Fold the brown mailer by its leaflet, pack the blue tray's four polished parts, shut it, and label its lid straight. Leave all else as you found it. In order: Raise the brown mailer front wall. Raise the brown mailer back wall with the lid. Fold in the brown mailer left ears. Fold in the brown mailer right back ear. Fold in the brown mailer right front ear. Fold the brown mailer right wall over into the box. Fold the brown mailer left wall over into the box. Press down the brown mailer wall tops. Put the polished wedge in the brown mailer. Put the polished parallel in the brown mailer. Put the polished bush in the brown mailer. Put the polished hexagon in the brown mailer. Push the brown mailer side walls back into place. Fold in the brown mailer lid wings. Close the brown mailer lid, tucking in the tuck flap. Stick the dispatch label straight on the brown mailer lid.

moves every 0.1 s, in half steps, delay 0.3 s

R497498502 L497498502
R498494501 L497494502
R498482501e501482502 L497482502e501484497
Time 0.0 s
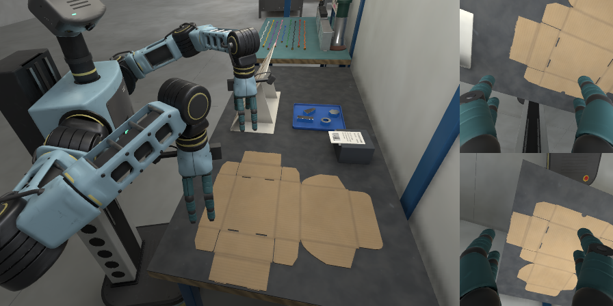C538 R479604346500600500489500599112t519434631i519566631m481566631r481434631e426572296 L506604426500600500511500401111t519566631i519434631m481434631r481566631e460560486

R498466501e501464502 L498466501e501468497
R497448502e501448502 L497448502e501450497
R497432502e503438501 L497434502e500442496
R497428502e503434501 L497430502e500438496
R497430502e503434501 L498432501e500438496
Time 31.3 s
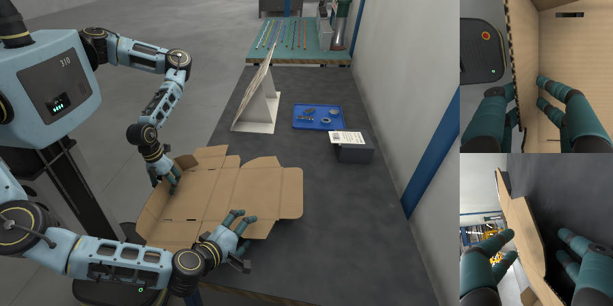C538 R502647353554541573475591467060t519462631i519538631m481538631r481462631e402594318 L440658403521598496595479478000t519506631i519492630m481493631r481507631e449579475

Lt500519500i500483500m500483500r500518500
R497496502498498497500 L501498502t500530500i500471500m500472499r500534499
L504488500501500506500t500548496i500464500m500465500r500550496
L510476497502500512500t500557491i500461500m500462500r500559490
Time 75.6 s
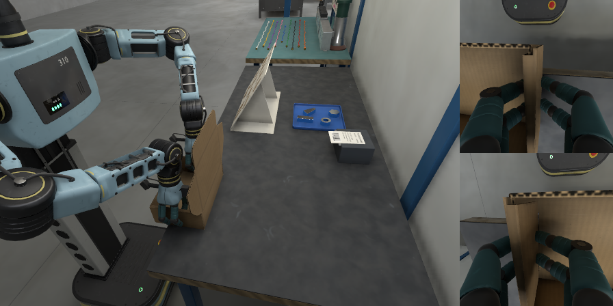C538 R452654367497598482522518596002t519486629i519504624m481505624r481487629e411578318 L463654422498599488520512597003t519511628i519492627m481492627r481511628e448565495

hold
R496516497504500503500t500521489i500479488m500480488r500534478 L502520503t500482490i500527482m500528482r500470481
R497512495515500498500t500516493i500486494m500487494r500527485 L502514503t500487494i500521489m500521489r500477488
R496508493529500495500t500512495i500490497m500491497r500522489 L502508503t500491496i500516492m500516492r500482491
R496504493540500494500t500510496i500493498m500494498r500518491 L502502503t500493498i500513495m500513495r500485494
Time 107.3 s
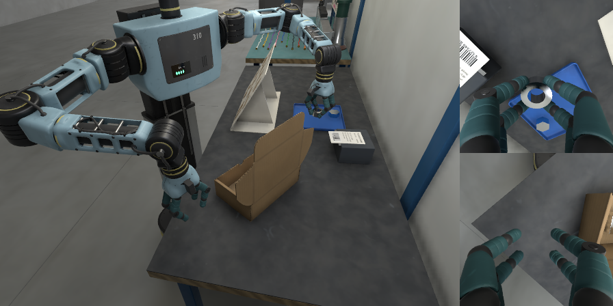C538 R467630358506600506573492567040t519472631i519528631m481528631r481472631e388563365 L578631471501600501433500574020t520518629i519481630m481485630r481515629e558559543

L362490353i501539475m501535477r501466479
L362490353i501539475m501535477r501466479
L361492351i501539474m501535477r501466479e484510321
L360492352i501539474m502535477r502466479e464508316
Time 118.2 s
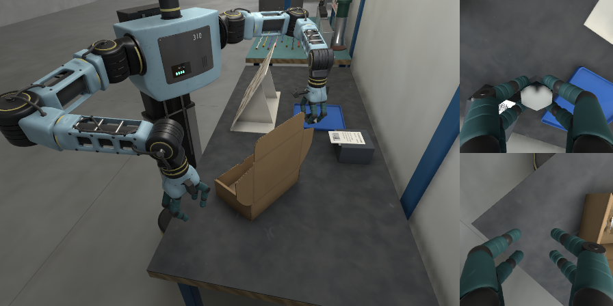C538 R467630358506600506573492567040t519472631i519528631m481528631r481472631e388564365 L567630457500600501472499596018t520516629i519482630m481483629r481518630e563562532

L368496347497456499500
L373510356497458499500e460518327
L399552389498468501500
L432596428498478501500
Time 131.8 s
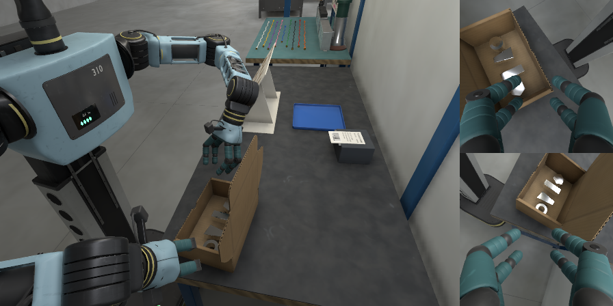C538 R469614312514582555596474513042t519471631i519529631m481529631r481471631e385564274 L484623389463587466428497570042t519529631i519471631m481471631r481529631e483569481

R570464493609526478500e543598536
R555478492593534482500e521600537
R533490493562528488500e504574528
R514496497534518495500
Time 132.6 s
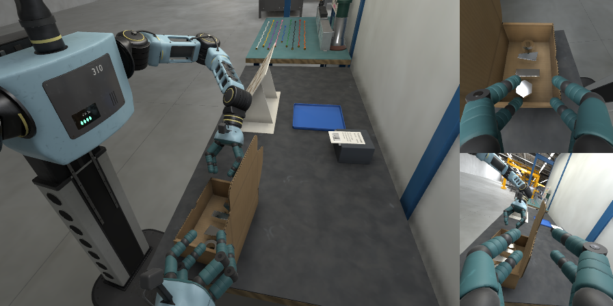C538 R486601311532502595589466470042t519471631i519529631m481529631r481471631e396583280 L488629390476571434406500534042t519529631i519471631m481471631r481529631e473571496

hold
hold
hold
R497500504
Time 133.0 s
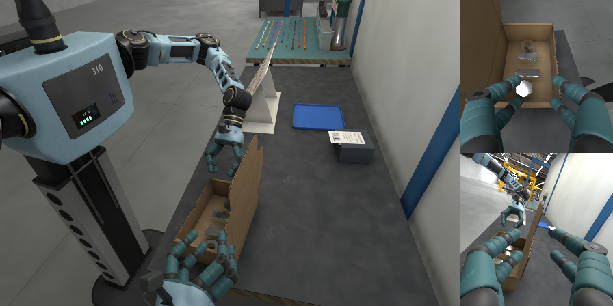C538 R487601311534500594589466468042t519471631i519529631m481529631r481471631e396584281 L488629390476571434406500534042t519529631i519471631m481471631r481529631e473571496

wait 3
R504498516 L500518500
R511498535499500498500e508520509 L502536499
R524498571e512538521 L502550499
R536498601e519554533 L500550500
R543498625500500496500e527564544 L498536501500498500500
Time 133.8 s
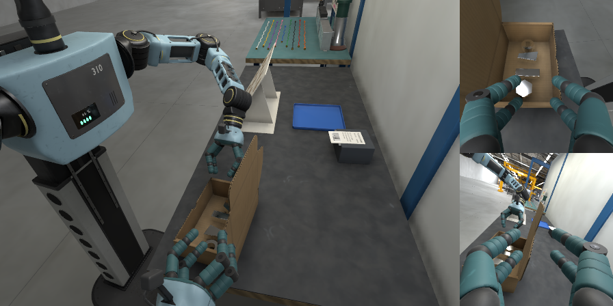C538 R487601312534500594589466468042t519471631i519529631m481529631r481471631e396584281 L488630390476571434406500534042t519529631i519471631m481471631r481529631e473572495

R545498629497500490500e532566553
R532498594489500467500e526556547
R519498551480502445500e515540535 L498512505500500500500
R510498517479502438500e506524519
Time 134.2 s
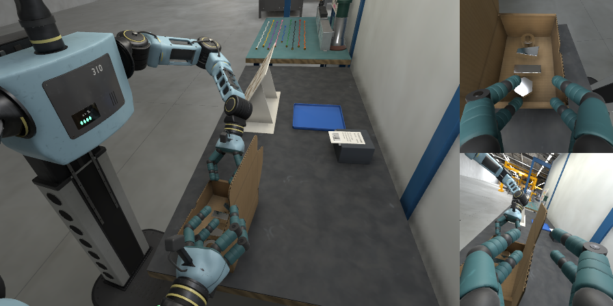C538 R492601327533500594588465469042t519471631i519529631m481529631r481471631e398591285 L488636389476571433406500534042t519529631i519471631m481471631r481529631e473574494

R502500503480502440500
R492500502479500438500
R485502506473500428500
R478506510468500415500
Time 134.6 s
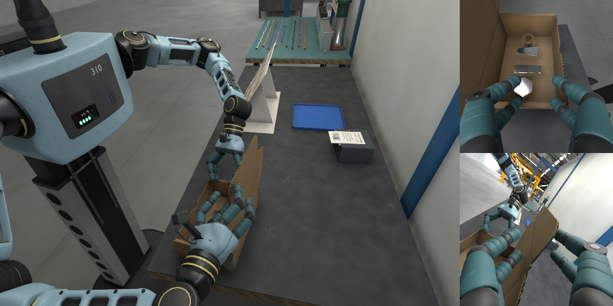C538 R496601336533500594576441473042t519471631i519529631m481529631r481471631e401598291 L488636389477571433406500533042t519529631i519471631m481471631r481529631e473575494

R475514512466500407500
R475524512467500404500i500498500r500502499e477524515
R478532510468500410500i500496500
R483542507472500422500 L500512504
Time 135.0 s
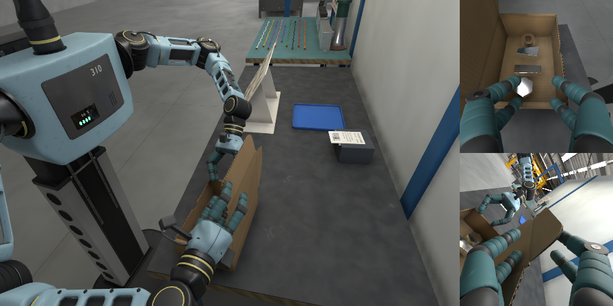C538 R493601336534500594547413483045t519471631i519531631m481529631r481469632e399601292 L488636389477571433406501533042t519529631i519471631m481471631r481529631e473575494

R490546506476500438500i500494500 Lr500502500
R495540503483500454500i500493500r500496501
R499528503i500492499r500494501
R504502503499498498500i500491499r500493501 Lr500502501
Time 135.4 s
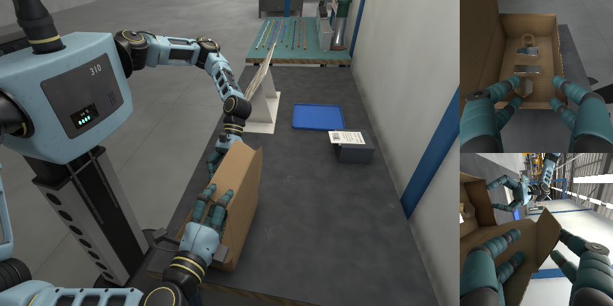C538 R489605338534499594503400498046t519471631i519533631m481529631r481476630e396605295 L488636389477570433406501533042t519529631i519471631m481470631r481528631e473575494

R507480501507498526500i500490499r500492501 L500508504
R510466494517498550500r500492501 L500492504
R513460486521498562500i500491498 L505474509498500501500t500493500i500506500m500506500r500496501
R504468475517500550500r500499500e505474476 L526450529483500507500t500488500i500512500m500512500r500489500
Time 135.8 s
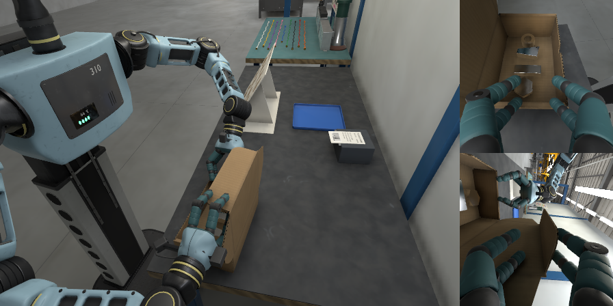C538 R489609338534500594490401503045t519471631i519532632m481529631r481474631e395607297 L488636389477571433406501533042t519529631i519471631m481471631r481528631e473575494

R491480459511500533500i500493498r500502500e496476477 L551434554466500512500t500492498i500511497m500511497r500488497
R473490428e488476475 L580438581445500521500t500482493i500527489m500527489r500472489
R463496397505500509500i500497499r500503500e485474474 L604448595430500526500t500497500i500503500m500503500r500496500
R458502377506500515500i500499500 L625452576418500525500t500494499i500507498m500507498r500493498e494562478
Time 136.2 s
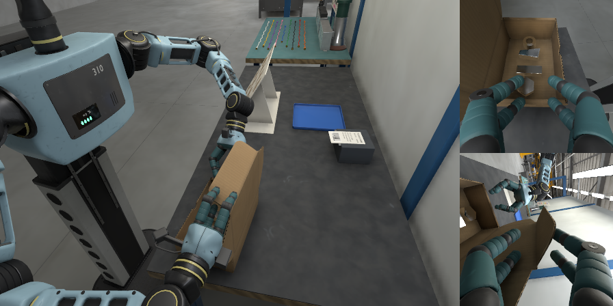C538 R491604336533500594518402494040t519471631i519526631m481529631r481468631e396604294 L490632391475568431406500533027t519521631i519478631m481478631r481523631e472574495

R462508379509500529500t500505501i500496501m500494500r500506500 L633454545415498525500t500488496i500515494m500515494r500485494e516592434
R474518409515500551500t500511500i500497501m500488500r500513500 L612460511428498520500t500503502i500494503m500494503r500506503e525596413
R488528445522502572500t500512500i500497501 L581470489447496516500t500507503e523580414
R500534475527502586500t500506500i500496501m500494500r500506500 L544482484468496509500
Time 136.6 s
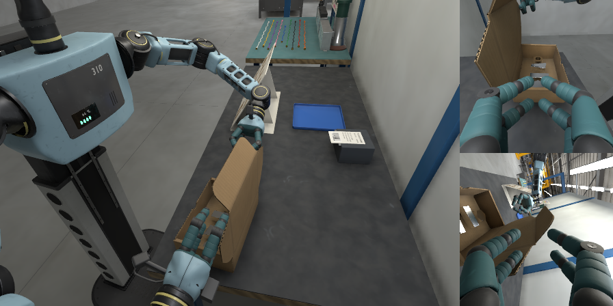C538 R485603320534500594526404491036t519471631i519523630m481529631r481471631e393600290 L506623403467537413406498535007t519513629i519490628m481490628r481510628e468576499

R504536491530504594500t500503499i500496499m500496498r500505498
R507538496529504596500t500509497i500485495m500486495r500514495 L504496495492498502500
R508538498529504596500t500504499i500495498m500495498r500506498
R511538499529504596500t500506498i500491497m500490497r500510497
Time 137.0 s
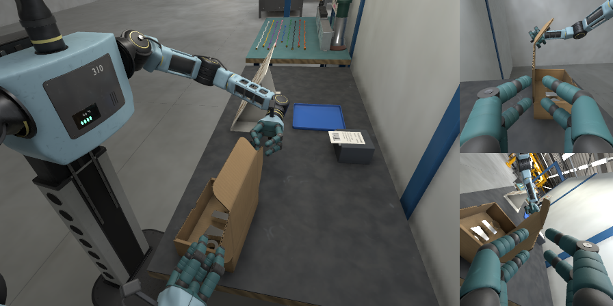C538 R484607311534502594559422480021t519482631i519519631m481519631r481481632e393596287 L519618402466509406406500534015t519516631i519485630m481485630r481515631e471589487

R511538499527504593500t500496502i500506503m500506503r500494503 L498498501500500500500
R506532499522502580500 L498498501
R504524500517502559500
R502514499509502536500r500496501
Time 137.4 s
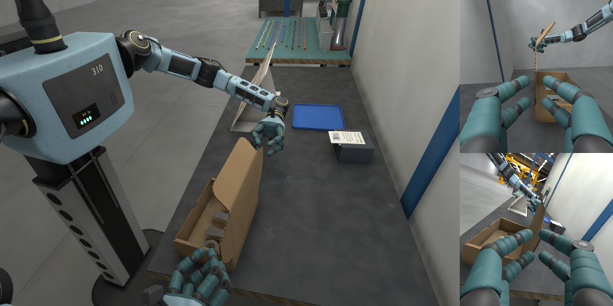C538 R485614310534505594589465469006t519488629i519510628m481510628r481491628e396596287 L519618402467507406406500533017t519517631i519483631m481483631r481517631e472590486

hold
hold
R498500501501500502500
hold
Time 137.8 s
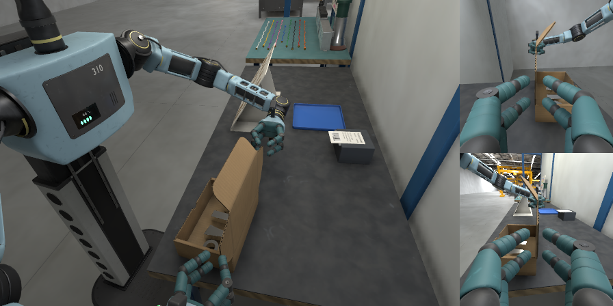C538 R486618310533507594594498467017t519483631i519516631m481516631r481484631e399595288 L519618402467507406406500533017t519517631i519483631m481483631r481517631e472590486

hold
hold
R505498520t500501499i500498499m500498499r500502499e500498500 L493500479t500499500r500499500
R510498538499502498500t500505499i500493498m500493498r500507498e498502501 L485500458499502498500t500496499i500505499m500505499r500494499e500520479
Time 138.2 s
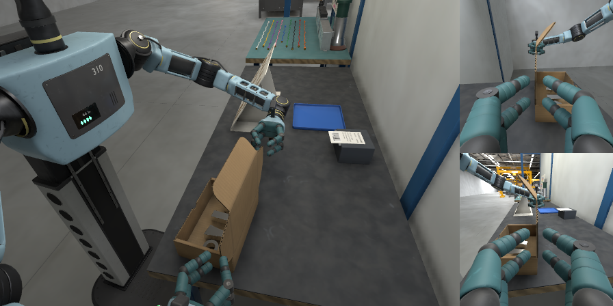C538 R487618310533507594594500467017t519483631i519517631m481517631r481483631e400595288 L519618402467507406406500533017t519517631i519483631m481483631r481517631e472590486

R515498551t500505500i500495500m500495500r500505500e499504503 L481498446t500495500i500504500m500504500r500496500e497528474
R514500549i500496500r500504500 L481498449499500498500r500496500e492532477
R509498536502506499500t500504501i500497501m500497501r500503501 L485500465498494501500t500496501i500503501m500503501r500496501e485528490
R502498524502512499500t500504500i500496500m500496500r500504500 L488500479498488501500t500495500i500504500m500504500r500496500e480524505
R496498514503516498500t500505500i500496500m500495500r500504500 L491500491496484500500t500495500i500504500m500504500r500495500e474520515
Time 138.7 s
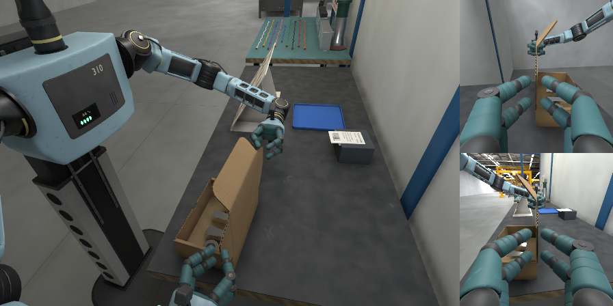C538 R488618314534507594594499466009t519487630i519512630m481513630r481487630e399595288 L518618397466507406406501534011t519514631i519486630m481486630r481513631e472592484

R492500507505518497500t500505500i500495500m500495500r500505500e462516501 L490498499496482500500t500494500i500505500m500505500r500495500e469520522
R491500505505520497500t500501500i500501500m500499500r500505500e458524507 L490500503494478501500i500504500m500504500r500495500e463524523
R488500507507526496500t500502498i500496498m500496498r500503498e446532514 L486500503492474502500t500498499i500502499m500502499r500498499e451530527
R478502514510540494500t500505497i500491495m500491495r500507496e412546527 L474502503488460502500t500496497i500507496m500507496r500494496e418544537
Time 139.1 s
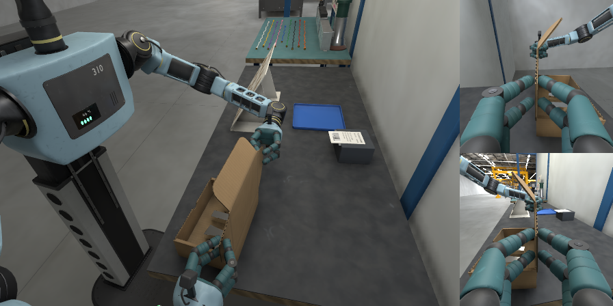C538 R490618319538506592592499462001t519492631i519509631m481509631r481491631e396597288 L516618392470506405404501530002t519508631i519490631m481490631r481509631e469596484

R470502524515556489500t500508496i500485493m500486493r500510494e379556545 L462502501482444501500t500493495i500512494m500512494r500490494e380560540
R461502536517572486500r500510495e353570578 L446502498478428498500t500492496i500513494m500513494r500489495e340576530
R457502547518580483500i500488495e350572605 L438502491476420498500r500491496e317580509
R462502556516578484500 L437502482477422497500i500512495r500492497
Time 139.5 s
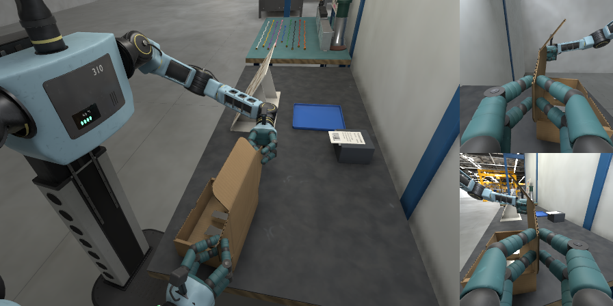C538 R489618320550502586586499450000t519493631i519509631m481508631r481493630e387601289 L515618392484502401401501516000t519507631i519491631m481490631r481506631e461600488

R474502560515570485500r500510496 L442500471480430497500m500512495r500491496
R488500560511558487500 L453500462484442495500
R501500559508546489500 L463500454486456496500
R510498554506532490500t500509496i500490495m500489496 L473498451489468497500i500510496m500511496r500489495
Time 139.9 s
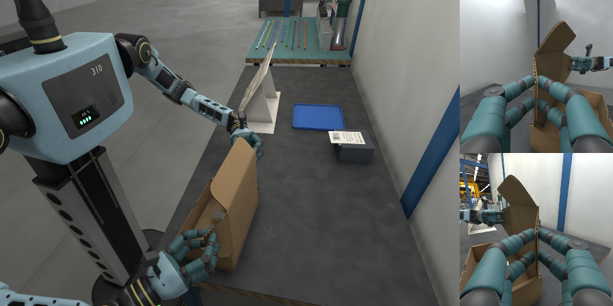C538 R483618325579491561561498421000t519493630i519508631m481508630r481494629e365611302 L507618392522491403403502477000t519506630i519491630m481491630r481505629e436611492

R516496549504520491500 L480496452491478496500
R516494541503510494500t500511495i500492496r500513494 L485494458
R515496535t500509496i500493497m500490497r500509495 L488494463t500492496i500507497m500510497r500492496
Rt500503499i500496499m500495499r500503499 L491494471t500497499i500504499m500505499r500498499
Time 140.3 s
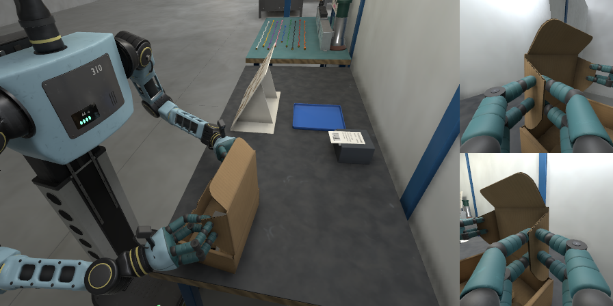C538 R482619333592485535536499407000t518490632i519506630m481509630r481493631e356617320 L502619387548485414413501451000t518508632i519492630m481490630r481506630e417619483

R505496520t500499500i500498499m500498499r500498500 L492494482496508500500t500501500i500502499m500502499r500502500
R496494500503484498500t500497500i500498499m500498499r500496500 L497494502497516502500t500504500i500501499m500501499r500504500
R485494481503476501500t500496499i500500498m500499499r500495499 L501494522501524502500t500505499i500500498m500500499r500505499
R481496462499468503500t500484498i500513499m500512500r500483499 L508496539503532501500t500517498i500487498m500487500r500518499
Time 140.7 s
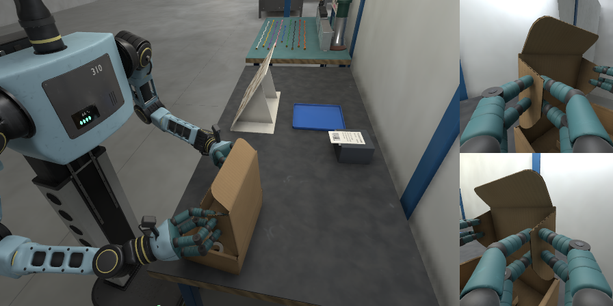C538 R484619336595484528528498404005t518490632i519512631m481515631r481493631e356620326 L501619383555483418417502444004t518508632i519487632m481484631r481505630e412621477

R478498453497464506500t500475498i500528498m500527499r500474499 L512498550505536502500t500526498i500473498m500473500r500527500e574462578
R475496452495462507500t500480499i500525499m500529499r500478500 L511498553508538502500t500520499i500471498m500470499r500523501e574456575
R472498458494462510500t500499500i500506500m500509500r500496500 L506496552509538504500t500502500i500487499m500491500r500506500
R470496462493462508500t500505500i500497500m500496500r500501500e511456421 L501496550511538503500t500496500i500503500m500505500r500499500
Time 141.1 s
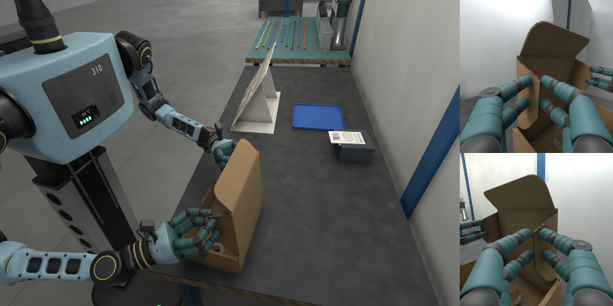C538 R483618334592484536537499407015t518483632i519514631m481519631r481486631e356618320 L501618385548484414413501452015t518516632i519484631m481480630r481513630e417619482

R468498463493460508500i500494501m500488501e516456427 L498496549511540503500i500509501m500513500r500497500e551460542
R475498455488448511500r500501500e546450415 L509498552516552500500i500508501m500510500e574460530
R490498441481434515500 L528498551523566501500t500499500i500505501m500506500
R530500435474426519500 L563500531533576498500
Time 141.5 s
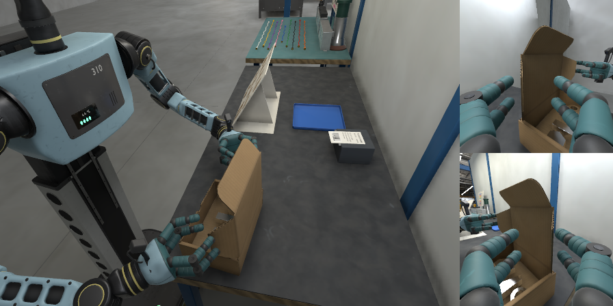C538 R479618328583489555555499416046t518470631i519532631m481538631r481470631e358612307 L502618393529489405405501470052t518531631i519462630m481460631r481530631e428612493

R566500433469424522500 L594500509539576496500
R577498445470436519500 L596500495537564496500
R567494460475452516500 L576496489530548497500
R538492478483472510500 L542494493
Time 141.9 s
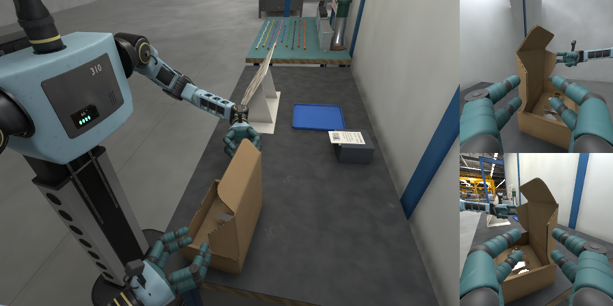C538 R476618321562499578578497438042t518471631i519529631m481530631r481471631e369605294 L505618400498499400400503502042t518529631i519470631m481470631r481529631e443606496

L516492496512514498500
hold
hold
R501498502498500501500
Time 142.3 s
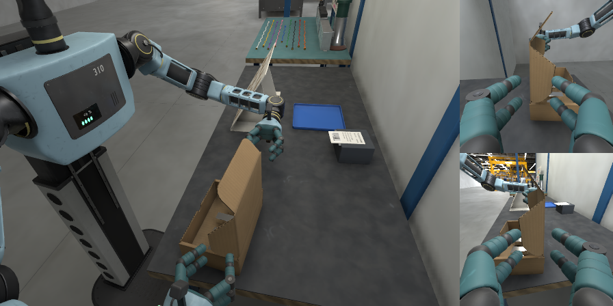C538 R487619313536514592593499464042t518471631i519529631m481529631r481471631e396600290 L518619398469515406405501531041t518529631i519471631m481471631r481529631e465601482

L500500500500500500500
hold
hold
R513500507498498497500 L503498485498500497500
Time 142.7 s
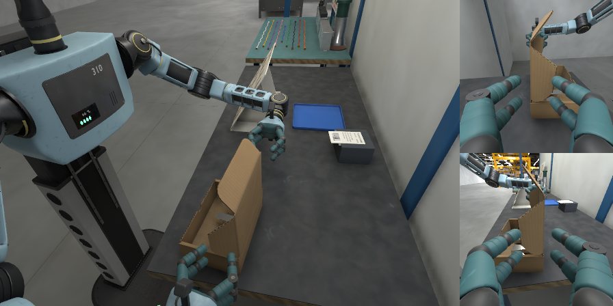C538 R487619313534517593594499466042t518471631i519529631m481529631r481471631e398599290 L518619398467518407406501534041t518529631i519471631m481471631r481529631e467600481

R527500512499498494500 L509498467497500495500
R534500529 L505498451
R529500543498500497500 L494500444
R516498557 L476498445
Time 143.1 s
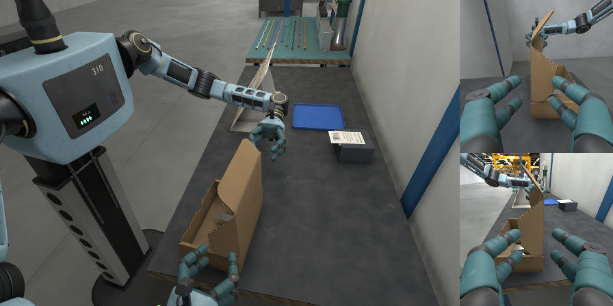C538 R488619313534517593594499466042t518471631i519529631m481529631r481471631e398598290 L518619398467517407406501534041t518529631i519471631m481471631r481529631e467600480

R505498566499500498500 L462498445501500497500
R500498566498496497500 L457498448499504494500
R498500565497490490500 L456502451498510488500
R485504559489484472500 L452506463492514473500
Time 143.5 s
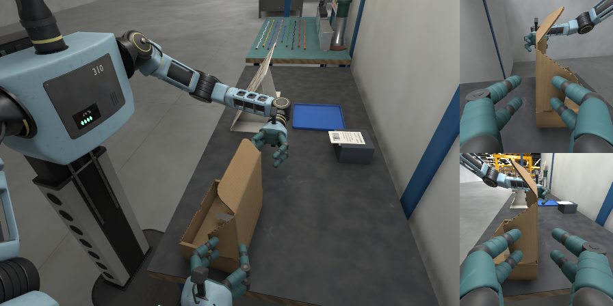C538 R493619319533517593594496467042t518471631i519529631m481529631r481471631e402599292 L519619390467517407406503534041t518529631i519471631m481471631r481529631e468601476

R468510550481482453500t501499500e479512503 L443510479485516453500t501502501
R452516541474488437500e450518496 L437514499480512436500e467516530
R445518533471492424500e429520496 L437518510475508422500
R442522528470496418500t500499501 L438522516472504417500
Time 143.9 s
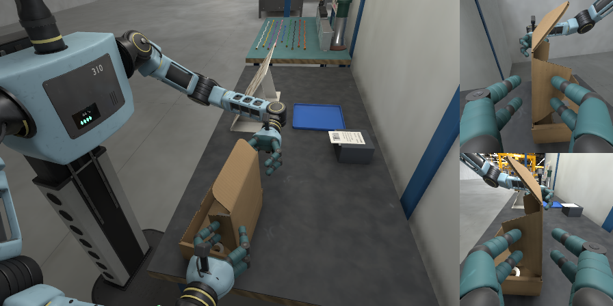C538 R493619329530518594595491471041t518472631i519529631m481529631r481471631e401602294 L512619382464518408408509538041t518528630i519471631m481471631r481529631e467603474

R443526525471498415500 L441528517471502415500
R447532520472500417500i500497500 L445534517472500417500
R452536517473500423500t500501500i500497499 L451536516473500423500
R466528512480500445500i500496499 L467528511480500445500t499500500i500502500
